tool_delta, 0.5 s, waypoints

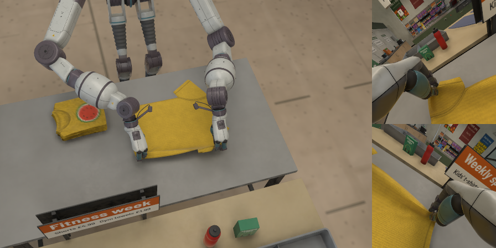R -83 1744 817, 4 99 -13, 28 -14 -95, 0, tips 21 47 153, 31 63 155, 6 61 154. L 271 1693 854, 5 99 -12, -27 13 95, 0, tips 20 -49 154, 30 -67 156, 5 -63 155. Base. Camera 1795, 6 87 49, 100 -7 0

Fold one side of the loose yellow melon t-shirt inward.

R500487490492500500500t504534485i497476488m501489494 L499542471508500500500t506461482i498528487m502513493 B500500500
